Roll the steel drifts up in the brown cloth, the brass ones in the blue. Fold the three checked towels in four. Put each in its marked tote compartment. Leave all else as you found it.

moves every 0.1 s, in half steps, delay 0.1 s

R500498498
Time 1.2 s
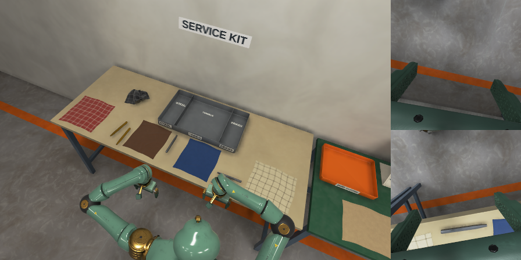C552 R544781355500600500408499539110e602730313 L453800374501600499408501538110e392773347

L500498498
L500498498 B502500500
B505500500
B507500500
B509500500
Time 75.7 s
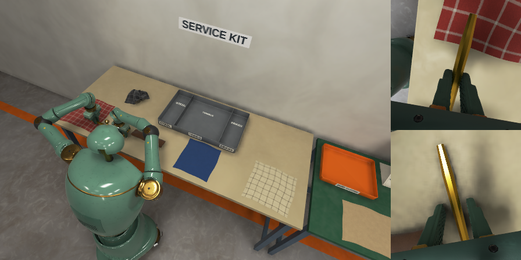C552 R397820485500600500409500541033e454755442 L352804498500600499537501593013e291769464

hold
R500498500500500500468
hold
hold
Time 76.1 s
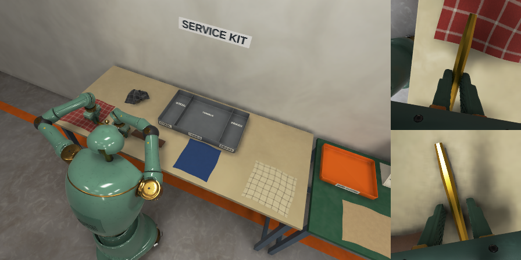C552 R397821485500600500409500541018e454755442 L352804498500600499537501593013e291769464

hold
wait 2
R501482496
R503464492
R505454493
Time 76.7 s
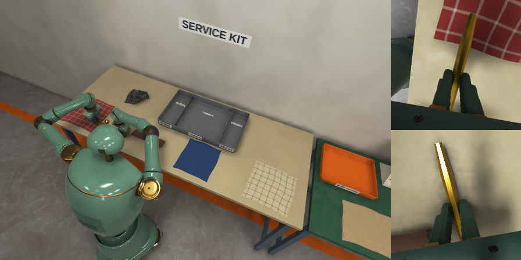C552 R397820485500600500409500541014e454754442 L352804498500600499537501593013e291769464

R507456493500502500500 L502496498
R514470488500516500500 L509498495
R523484483500530500500 L517498493
R529490482500536500500 L522498489
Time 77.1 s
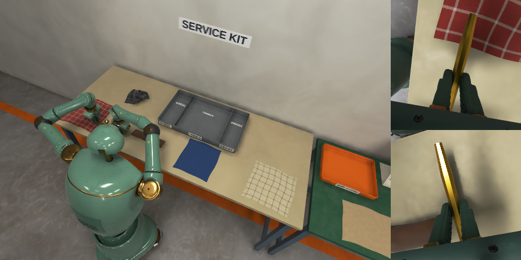C552 R399811483500600500411500546014e457749441 L352804498500600499537501593013e292769465

R529492482500536500500 L522496489500502498500
R529492480498536500500 L522496491
R529492480498536500500 L522498491
R529492482500536500500 L522498491
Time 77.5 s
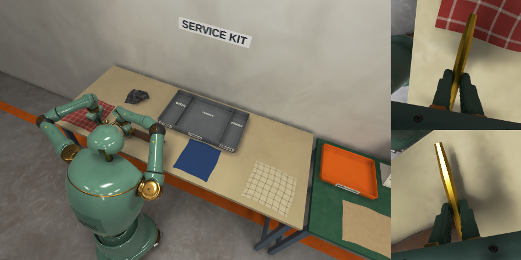C552 R405810479500600500427500568014e465746440 L357803496501600499538500592013e294769467

R529492482500536500500 L522498491
R529492482500536500500 L522496491
R527492480500536500500 L522496491
R527492480500536500500 L522498491
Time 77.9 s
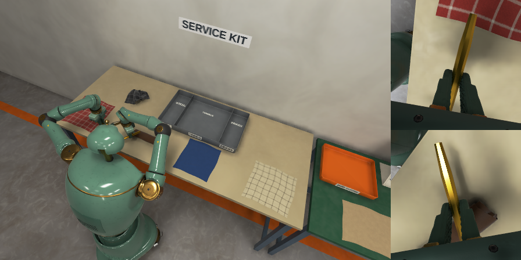C552 R411809476500600500448500586014e472744439 L362803495501600499538500592013e296768470

R529492482498538500500 L522498491
R529490482498536500500 L522498491
R529490480500536500500 L522496491
R527492480500536498500 L522496489
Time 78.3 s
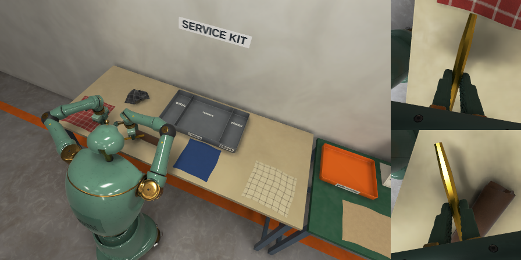C552 R418807472500600500474500597014e479743437 L367804493501600499538500592013e300768473

R527492482500536498500 L522496489
R529492482500536500500 L522498491
R529492482500536500500 L522498491
R529492482500536500500 L522498491
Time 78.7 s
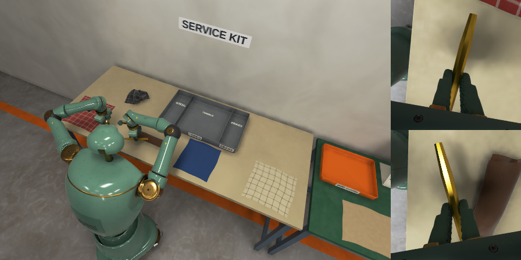C552 R424806468500600500502500600014e486742434 L371803491501600499538500592013e303767475

R527492482500536500500 L520498491
R527492480500536500500 L520496491
R527492482500534500500 L520496491
R516494488500520500500 L513498494
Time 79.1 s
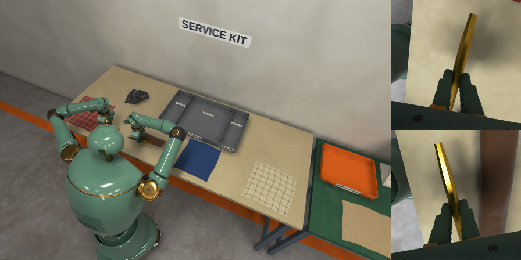C552 R430805464500600500529500596014e493741431 L376803489501600499538500592013e306766478

R505496497
hold
hold
R500498498
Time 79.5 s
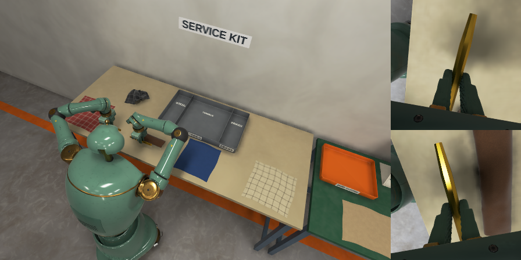C552 R432804463500600500538500593014e495740430 L378803489501600499538500592013e308766479

B500495500
B500485500
B500475501
R505498497500502500500 L505496497502500502500 B499465501
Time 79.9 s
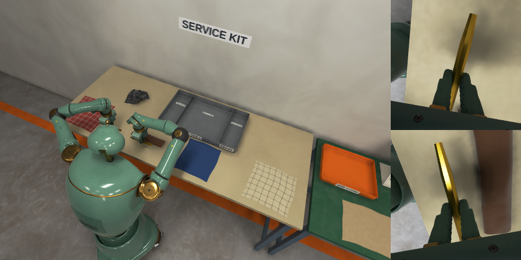C552 R434805462500600500537500593014e498740428 L380804488501600499538500592013e310766477

B499456501
R503496496500500500500 B499449501
B499443501
B500438501
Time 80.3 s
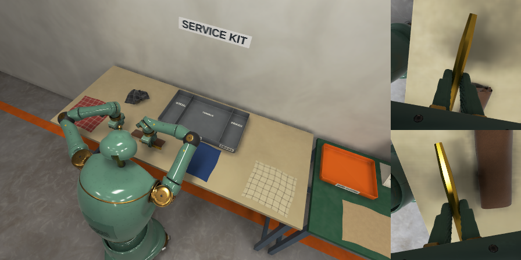C552 R451805455500600500538500593014e514740421 L397804480500600500538500593013e327766470

R500498498 B500434501
B499433501
B499433501
B499435501
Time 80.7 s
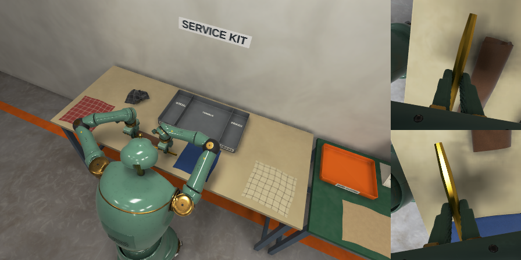C552 R477805444500600500537500593014e540740411 L422804469500600500538500593013e353766459

B499438502
B499444501
B500451501
B500459501
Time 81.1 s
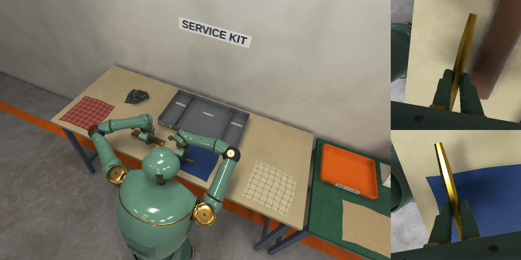C552 R501805433500600500537500593014e564740400 L447803459500600500537500593013e377766448

L498498500 B499468500
B499479500
B500489500
hold
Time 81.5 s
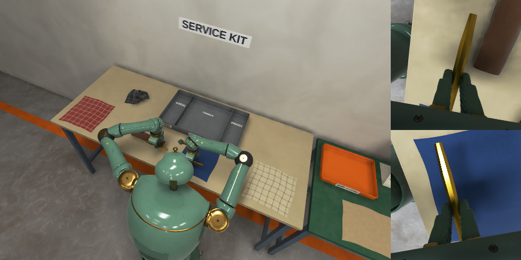C552 R515804428500600500537500593014e577740395 L460803453500600500537500593013e390765442

hold
hold
hold
hold
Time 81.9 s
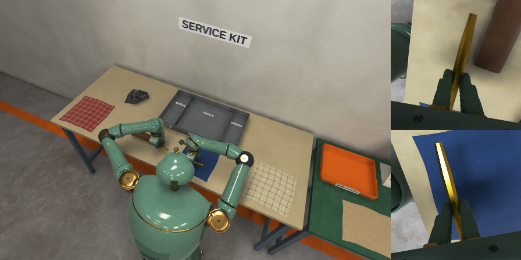C552 R515805428500600500537500593014e578740395 L460803453500600500537500593013e391766442

hold
R505520493500502500500
R512544486500504500500
R517554482500506500500
